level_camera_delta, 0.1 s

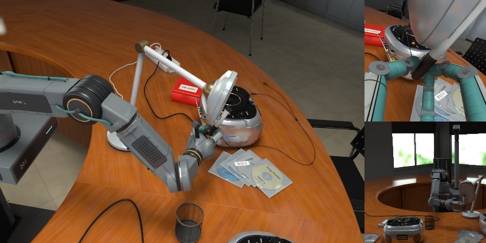R 145 691 807, 47 7 88, 84 26 -47, 12, tips 0 -18 146, 4 11 140, -6 10 141. Camera 1663, 4 63 78, 100 -6 0

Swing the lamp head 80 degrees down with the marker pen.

R476504520518498518505t500532479i481480480m523480477
